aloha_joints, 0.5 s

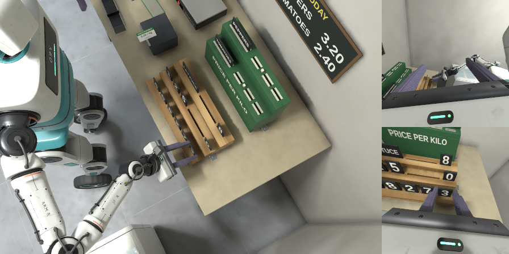R joints 64 74 -98 123 10 -33 -108, 508 -248 66, 74 28 -61, 35 -94 0, 47. L joints 61 56 -9 133 -67 62 27, 336 80 516, 30 -93 -20, -87 -36 35, 128. Torso joints 391. Base. Camera 460 -500 1312, 5 26 -96, 99 -13 2
[1.066, 0.981, -0.150, 2.320, -1.161, 1.089, 0.476, 1.00, 1.124, 1.286, -1.707, 2.145, 0.180, -0.577, -1.883, 0.36, 0.391, 0.000, 0.000, 0.000]

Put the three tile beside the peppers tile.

[1.066, 0.981, -0.150, 2.320, -1.161, 1.089, 0.476, 1.00, 1.115, 1.248, -1.703, 2.103, 0.172, -0.573, -1.874, 0.36, 0.391, 0.000, 0.000, 0.000]
